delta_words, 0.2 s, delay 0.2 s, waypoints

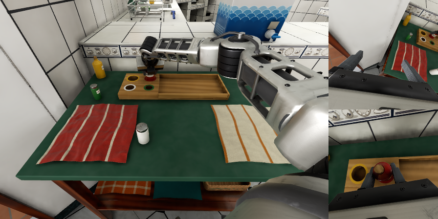R -71 334 646, -11 77 63, 99 0 17, 42. L -454 168 155, -13 64 76, 99 0 17, 110. Base. Head -30 42. Camera 1156, 0 67 74, 100 0 0

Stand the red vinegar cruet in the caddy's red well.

R tipaway 0 open 17 L away 1 tipaway 0 B500500500 E503500
